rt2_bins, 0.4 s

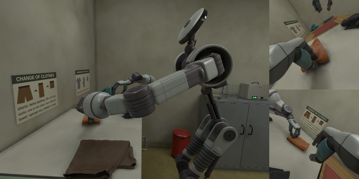R 647 -232 1025, 38 18 -91, 82 38 42, 40, tips 22 28 153, 30 89 154, 6 89 154. L 803 15 869, 8 -33 -94, -22 92 -34, 3, tips 21 -42 154, 31 -65 155, 6 -66 154. Base. Camera 429 1073 1291, 5 -99 -16, -100 -5 2

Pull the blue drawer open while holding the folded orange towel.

0 128 128 128 128 128 128 169 128 128 128 128 128 128 128 128 128 130 120 147 128 128 128 255 128 127 127 128 129 127 128 129 128 128 128 128
